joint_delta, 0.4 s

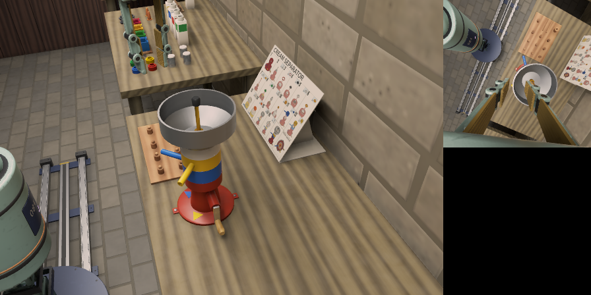R joints 5 6 116 0 58 -114, 561 -50 531, 0 0 -100, 95 31 0, 45. Torso joints 161. Camera 487 -977 974, 20 76 -62, 96 -28 -4

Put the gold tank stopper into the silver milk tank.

done
